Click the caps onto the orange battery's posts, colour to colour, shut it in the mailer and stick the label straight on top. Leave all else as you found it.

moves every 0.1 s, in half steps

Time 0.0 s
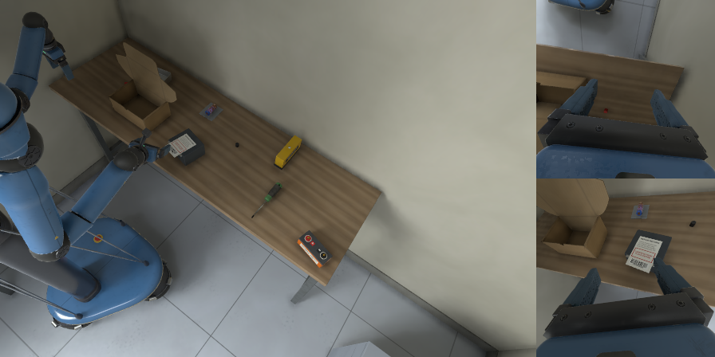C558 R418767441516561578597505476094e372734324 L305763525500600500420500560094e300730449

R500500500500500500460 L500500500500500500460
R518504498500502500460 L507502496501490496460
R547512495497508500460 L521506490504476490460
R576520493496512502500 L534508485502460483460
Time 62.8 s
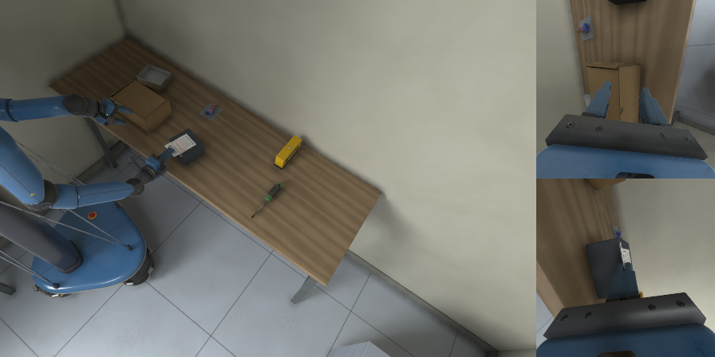C558 R427793452546510588508401508000e349737364 L378781484551574543444567451050e269736447

R497502497 L499500510496500499460
R490488493497500503500 L489496534484498499460
R481470491 L480490558473496496460
R479448499500496500500 L473484577463496492500
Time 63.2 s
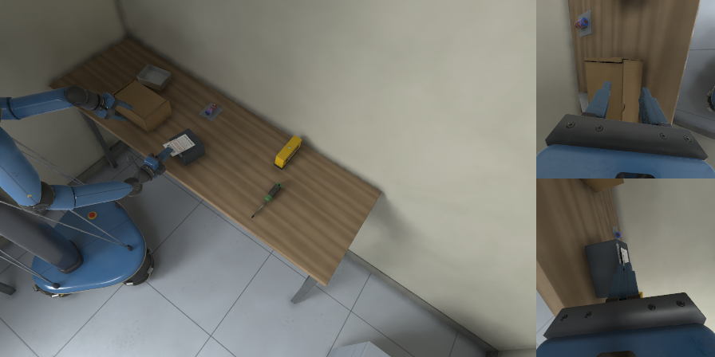C558 R425790452546512588509401509000e345737361 L376780491551578535446562443050e270736444

R479434516501490499500 L468482588457496492500
R475430537503484497500 L468482600455496493464
R469434556503480500500 L470482607452494493500
R455450576499474504500 L469480608449494493500
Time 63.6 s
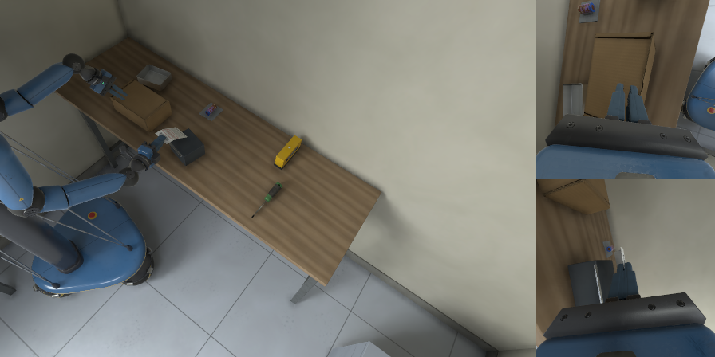C558 R419775459536510593507401508000e342736358 L369776512556582509451542423005e282738448

R438468591492468509500 L467478610450494491500
R429482595486468512500 L464476610450494491500
R424490594482470513500 L464476607450496491500
R426496592478476515500 L470476590459496494500
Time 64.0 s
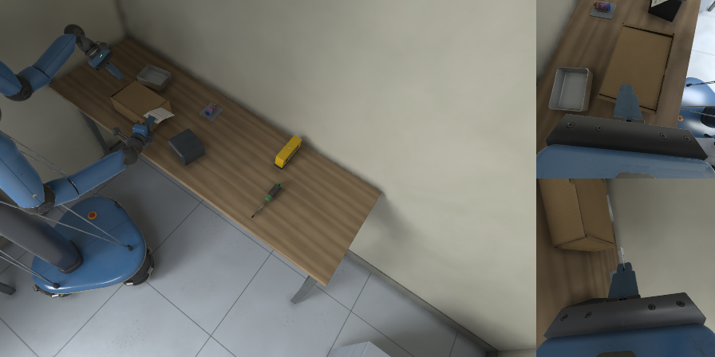C558 R405771479513521597512403520000e349737361 L361771536562576480456512411000e294733474

R430496591475484515500 L477482567469496495500
R434496589475494512500 L488490536483498498500
R438496585476502510500 L497496511
R441494579479510508500
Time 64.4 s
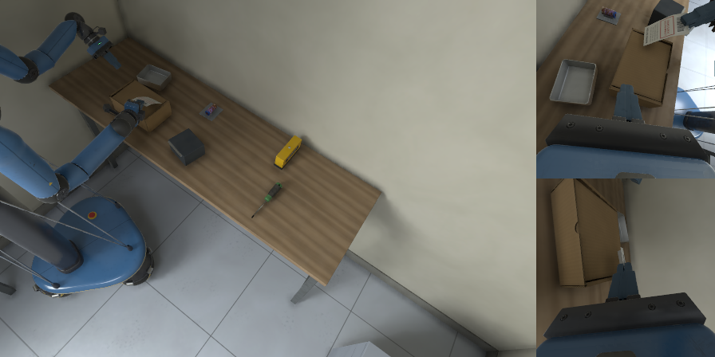C558 R390770499505539592519409538000e355737372 L358769546565570470458500409000e295728487

R445494578485516505500
R452492570490520504500
R462492560494520503500
R475494540499516501500
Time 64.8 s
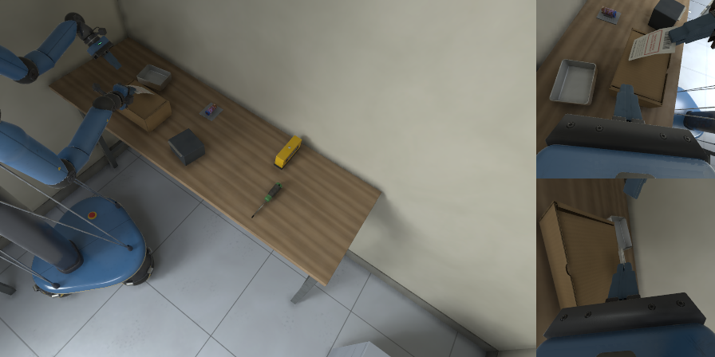C558 R379768514516547587527413542000e357736385 L358769546564570470458500409000e295728487

R490498516
hold
hold
R501498499
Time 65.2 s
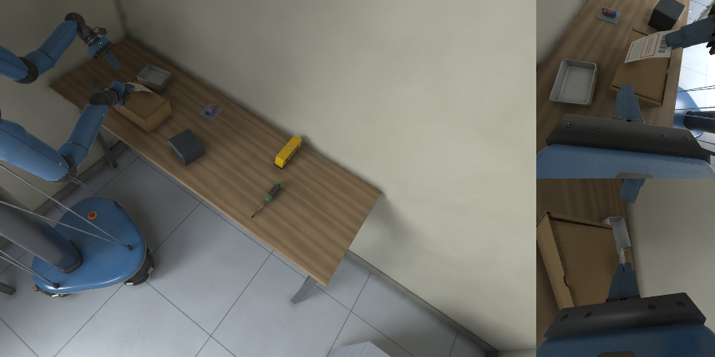C558 R377768516519547586529414541000e356735387 L358769546564570470458500409000e295728487

hold
hold
R500500503 L499502501
L499502501
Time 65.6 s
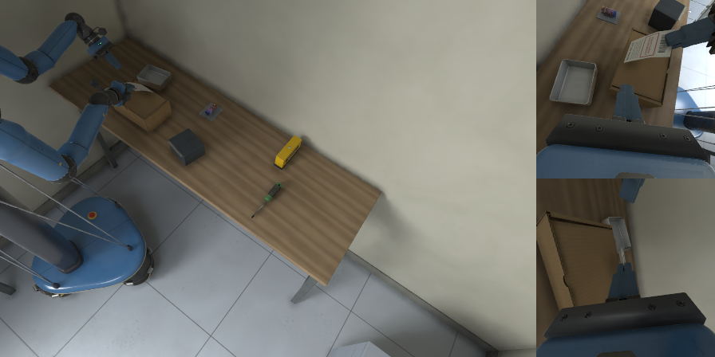C558 R378768517518547586529414541000e356735387 L358769546564570470458500409000e295728487

hold
hold
R497512494 L521506487
R496524490 L543514475
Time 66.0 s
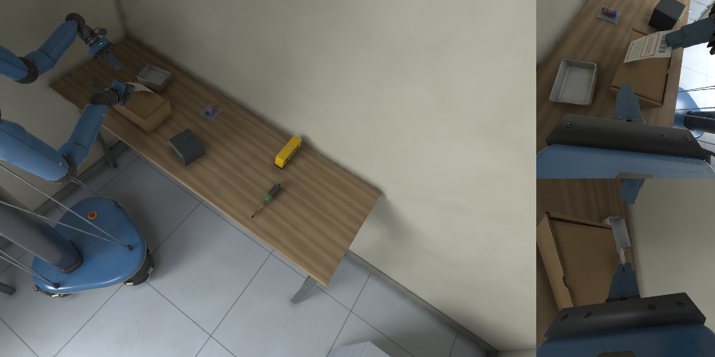C558 R377769517518547586529414541000e356735387 L359770545564570470458500409000e296728487

R498526493 L563520463
R500524497 L573524456
R496528493499500501500 L574526454500498500500
R491534486494500503500 L570528459
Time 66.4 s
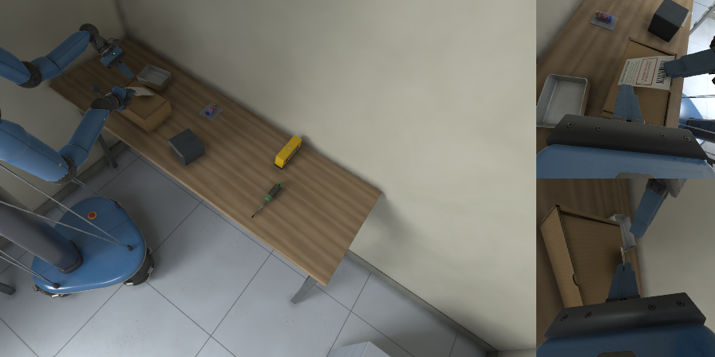C558 R377775515518548586529414542000e356736386 L375775536564571470458500409000e300729482

R490538485492500506500 L560536460
R490540485492500506500 L551542463
R491536489493500504500 L540538472
R494532492493500504500 L528528482500500500500
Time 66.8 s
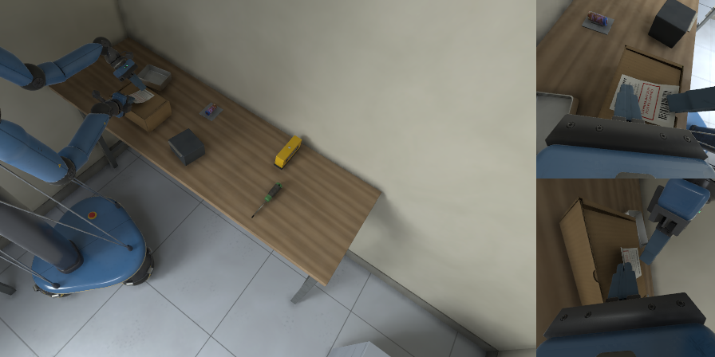C558 R375784512517553583532417546000e356736386 L386784528564571471459500409000e304729480

R496516496496500504500 L513524493
R497502497499500501510 L503520497
L499512499
R499494499
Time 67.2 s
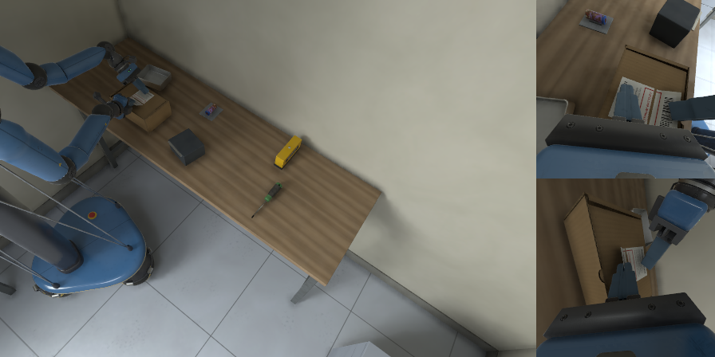C558 R375786512516555582533419548000e356735386 L388787527565570470458500409000e305729481

hold
R497494494 L499508499
R497492483 L494500494
R495488468499500501540 L487490485
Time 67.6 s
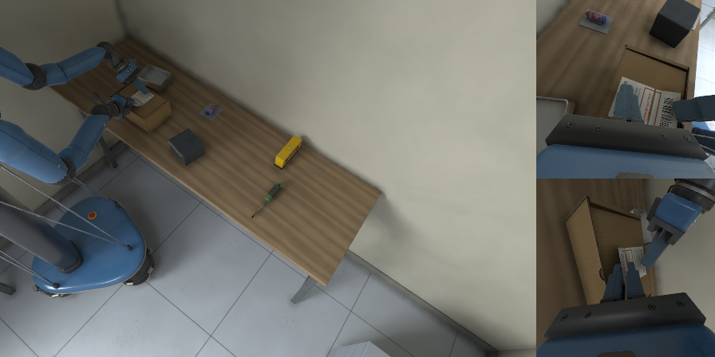C558 R374785510516555582533419548010e356736384 L388787527565570471459500409000e305729480

R499478446499500501540 L475490465
R504466426499500501532 L468498453
R516452411494500503500 L475510465
R529444406493500504500 L493516487
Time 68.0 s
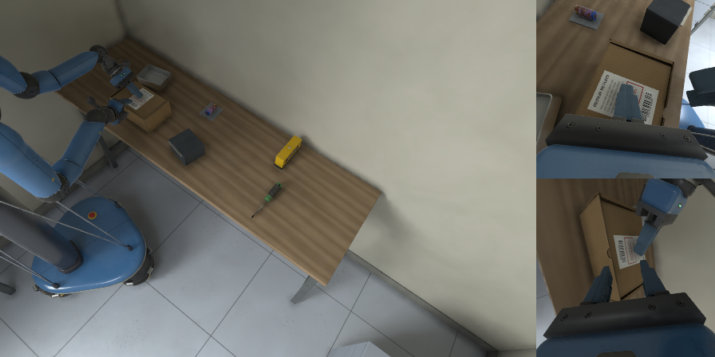C558 R375777495515557581535421550050e354738369 L383787519564571471459500409000e299733472

R529452420494500503500 L500512500
R523468444494500503500 L501508501
R515484473 L498498496
L493490487
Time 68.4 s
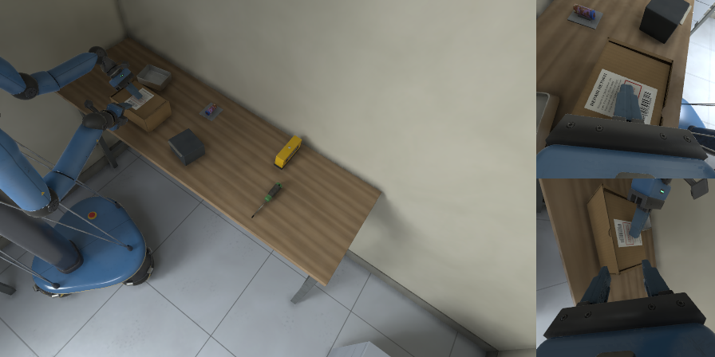C558 R380770481513560579537423553056e351737358 L382787519564571471459500409000e299733471

L479490469
L466498454
L475510465
L490516488
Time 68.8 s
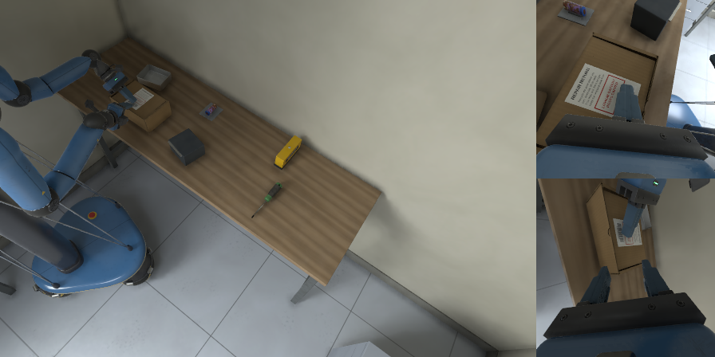C558 R380769481513560579537423553056e351737358 L377787512564571471459500409000e294736464

R500500500 L500512500
L501504501
L500488503
L496466507499500501540
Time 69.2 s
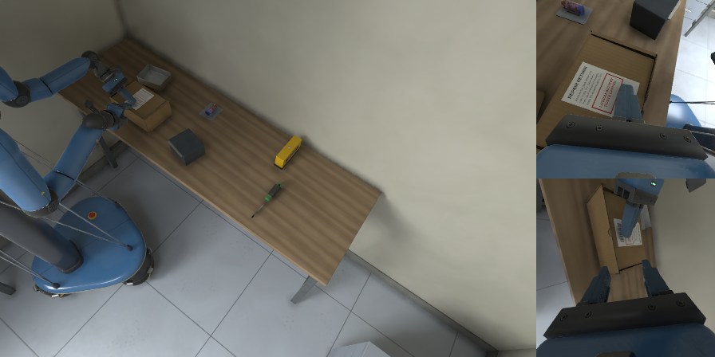C558 R380770481513560579537423553056e351737358 L377787511564571470459500409000e293736464

L479446525500500500540
L458438541500500500540
L442438555500500500540
L435442565500500500540
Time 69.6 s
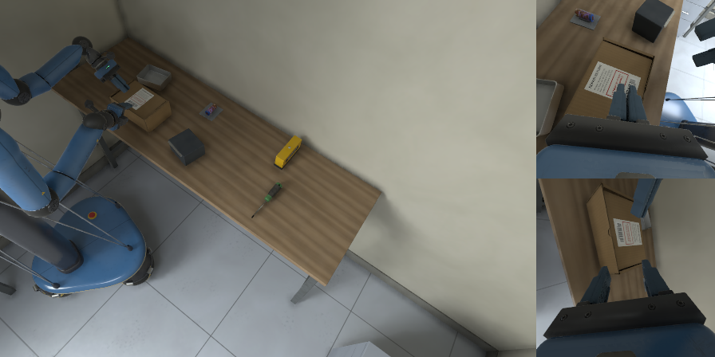C558 R380769481513560579537423553056e351737358 L369774520564571471459500409015e293735467

L443452559500500500540
L457464545500500500527
L477480525
hold
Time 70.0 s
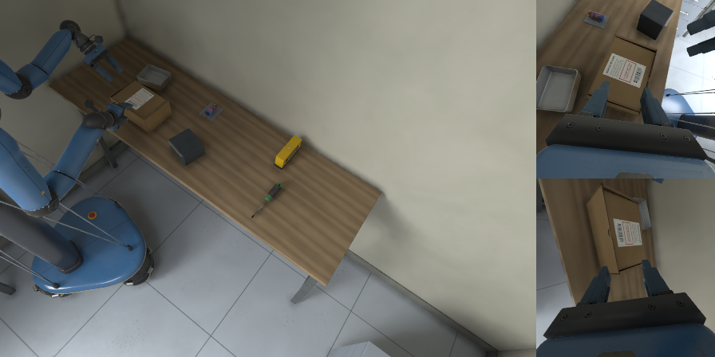C558 R380770482513561578537423553056e351737358 L359766530565571471459500409056e292734473

hold
hold
hold
hold
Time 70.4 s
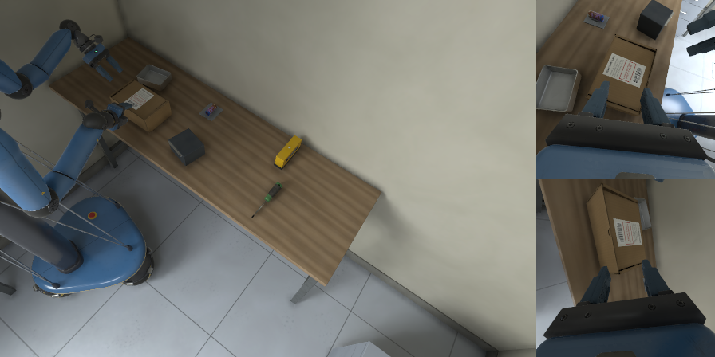C558 R380770481513560579537423553056e351737358 L359766529565571471459500409056e292734473

hold
hold
hold
hold
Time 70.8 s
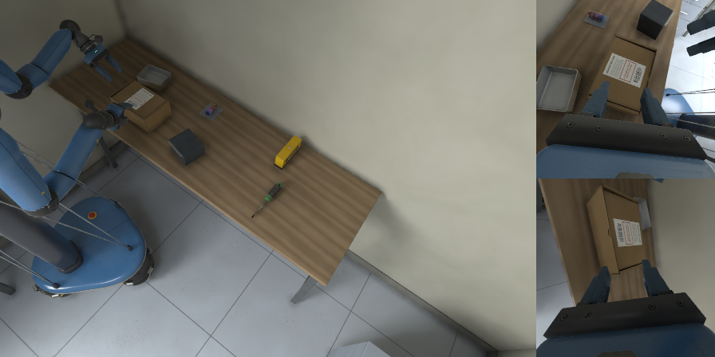C558 R380770481513560579537423553056e351737358 L359766529565571471459500409056e292734473

hold
hold
hold
hold
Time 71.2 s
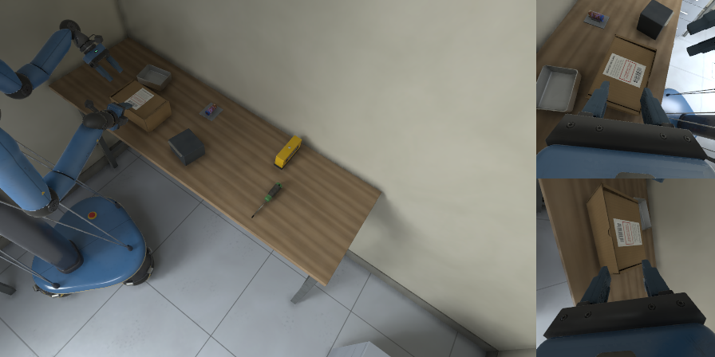C558 R380770481513560579537423553056e351737358 L359766529565571471459500409056e292734473

done
